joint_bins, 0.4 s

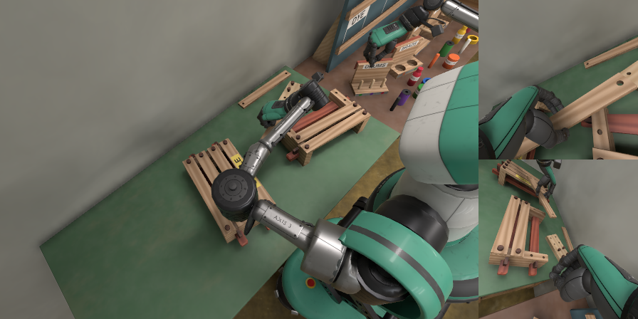R joints 87 103 -68 105 124 -71 -50, 414 -427 195, 3 3 -100, 64 77 4, 0, tips 15 47 118, 24 49 125, 4 43 121, -10 43 56, -22 42 51. L joints 98 20 -85 106 53 -102 98, 500 -13 141, 0 1 -100, -95 -30 0, 33, tips 15 -21 125, 24 -69 126, 6 -69 125, -10 -43 56, -22 -42 51. Torso joints 203. Base. Camera 157 421 828, 41 -32 -85, -69 -72 -6

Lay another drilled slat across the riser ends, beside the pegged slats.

128 128 128 128 128 128 128 7 126 114 132 130 136 131 128 135 132 128 128 129 128 127 129 129 96 126 111 127 143 109 48 128 128 128 128 128 128 128 128 128 128 128 128 128 128 128 128 128 128 128
